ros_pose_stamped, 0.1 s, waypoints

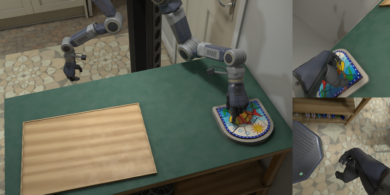R 171 -294 544, -56 0 -83, 83 0 -56, 32, tips 15 23 124, 21 70 125, 4 70 125, -12 70 122, -28 73 109. L 311 651 863, 0 0 -100, -81 -58 0, 43, tips 15 -8 124, 15 -87 125, 6 -44 74, -10 -40 66, -22 -39 60. Base. Camera 1293 812 1984, -59 -34 -74, -48 87 -2
right_pose: {position: {x: 0.1711, y: -0.2943, z: 0.5444}, orientation: {x: -0.677, y: -0.675, z: 0.209, w: 0.207}}
right_gripper: {position: 0.0315}
right_thumb: {thumb_x: 0.0150, thumb_y: 0.0233, thumb_z: 0.1242}
right_index: {index_x: 0.0209, index_y: 0.0699, index_z: 0.1255}
right_middle: {middle_x: 0.0041, middle_y: 0.0697, middle_z: 0.1254}
right_ring: {ring_x: -0.0124, ring_y: 0.0701, ring_z: 0.1218}
right_little: {little_x: -0.0276, little_y: 0.0726, little_z: 0.1094}
left_pose: {position: {x: 0.3111, y: 0.6506, z: 0.8626}, orientation: {x: -0.889, y: 0.458, z: -0.002, w: 0.000}}
left_gripper: {position: 0.0426}
left_thumb: {thumb_x: 0.0153, thumb_y: -0.0075, thumb_z: 0.1244}
left_index: {index_x: 0.0151, index_y: -0.0865, index_z: 0.1254}
left_middle: {middle_x: 0.0062, middle_y: -0.0437, middle_z: 0.0742}
left_ring: {ring_x: -0.0101, ring_y: -0.0400, ring_z: 0.0661}
left_little: {little_x: -0.0216, little_y: -0.0386, little_z: 0.0599}
base: {forward: 0.0000, left: 0.0000, turn_left: 0.000}

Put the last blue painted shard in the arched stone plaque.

right_pose: {position: {x: 0.1712, y: -0.2947, z: 0.5442}, orientation: {x: -0.677, y: -0.675, z: 0.208, w: 0.206}}
right_thumb: {thumb_x: 0.0150, thumb_y: 0.0230, thumb_z: 0.1244}
right_index: {index_x: 0.0209, index_y: 0.0700, index_z: 0.1255}
right_ring: {ring_x: -0.0125, ring_y: 0.0700, ring_z: 0.1218}
right_little: {little_x: -0.0275, little_y: 0.0725, little_z: 0.1094}
left_pose: {position: {x: 0.3107, y: 0.6542, z: 0.8625}, orientation: {x: -0.887, y: 0.462, z: -0.001, w: -0.002}}
left_gripper: {position: 0.0428}
left_thumb: {thumb_x: 0.0145, thumb_y: -0.0069, thumb_z: 0.1245}
left_index: {index_x: 0.0151, index_y: -0.0863, index_z: 0.1254}
left_middle: {middle_x: 0.0062, middle_y: -0.0437, middle_z: 0.0743}
left_ring: {ring_x: -0.0102, ring_y: -0.0401, ring_z: 0.0659}
left_little: {little_x: -0.0212, little_y: -0.0391, little_z: 0.0595}
base: {forward: 0.0005, left: -0.0006, turn_left: 0.000}
